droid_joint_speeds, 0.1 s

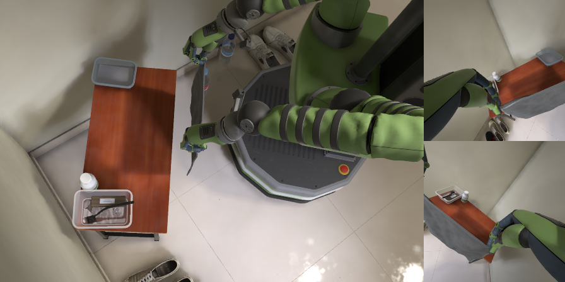R joints -95 53 -65 113 42 25 -9, 481 133 850, -5 -2 -100, 95 30 -5, 0, tips 13 41 145, 24 51 143, 6 56 143. L joints -41 -15 -51 135 111 -30 -131, 443 399 850, -5 -2 -100, -97 -23 5, 1, tips 14 -34 146, 22 -52 143, 6 -49 144. Torso joints 284. Camera 477 774 1915, -5 -35 -94, -98 -17 12

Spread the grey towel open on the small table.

[0.00, 0.00, 0.00, 0.00, 0.00, 0.00, 0.00, 1.00, 0.000, 0.000, 0.000, 0.000, 0.000, 0.000, 0.000, 0.000, 0.000, 0.00, 0.00, 0.00, 0.00, 0.00, 0.00, 0.00, 1.00, 0.000, 0.000, 0.000, 0.000, 0.000, 0.000, 0.000, 0.000, 0.000, 0.000]
